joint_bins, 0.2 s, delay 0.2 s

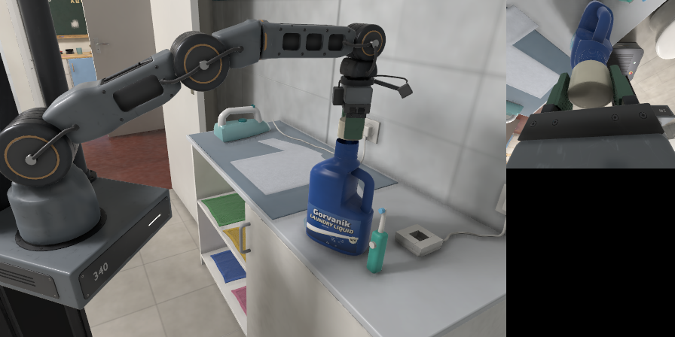R joints -36 59 34 0 87 -155, 564 369 1112, 0 0 -100, 19 -98 0, 56. Torso joints 582. Camera 588 -414 1367, -29 86 -43, 95 31 0

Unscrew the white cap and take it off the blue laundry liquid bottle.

118 123 137 128 124 138 126 128
